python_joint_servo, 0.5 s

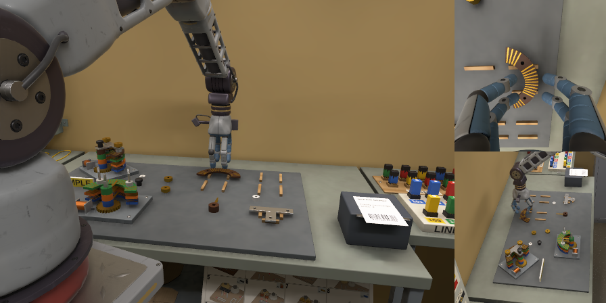R joints -6 61 70 0 49 -9, 928 73 57, -1 0 -100, 97 25 -1, 41, tips 18 -28 147, 18 28 146, -18 28 147, -18 -28 147. Torso joints 498. Base. Camera 84 -312 388, 87 38 -31, 40 -92 1
arm.servo_j([-0.103, 1.070, 1.222, 0.005, 0.859, -0.150])
arm.gripper.move(0.041)
arm.move_thumb(0.018, -0.028, 0.147)
arm.move_index(0.018, 0.028, 0.146)
arm.move_middle(-0.018, 0.028, 0.147)
arm.move_ring(-0.018, -0.028, 0.147)
torso.move(0.498)
base.move(0.000, 0.000, 0.000)

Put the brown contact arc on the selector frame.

arm.servo_j([-0.103, 1.115, 1.209, 0.005, 0.825, -0.159])
arm.move_thumb(0.018, -0.029, 0.147)
